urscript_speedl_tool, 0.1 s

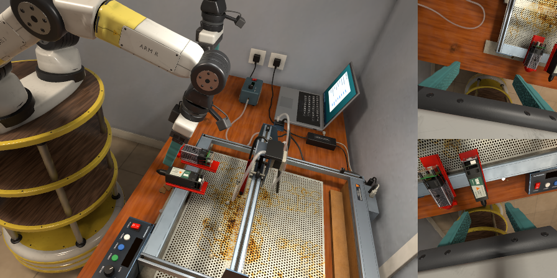R -45 514 542, -29 96 8, -27 0 -96, 72. L 36 424 834, 0 100 0, -29 0 -96, 110. Camera 1500, 6 65 76, 100 -9 0

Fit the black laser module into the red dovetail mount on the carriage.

speedl(in_tool([0.106, -0.025, 0.113, 0.01, -0.20, -0.03]), a=5) # right
rq_move(88) # right
speedl(in_tool([0.000, 0.000, 0.000, 0.00, 0.00, 0.00]), a=5) # left
rq_move(0) # left
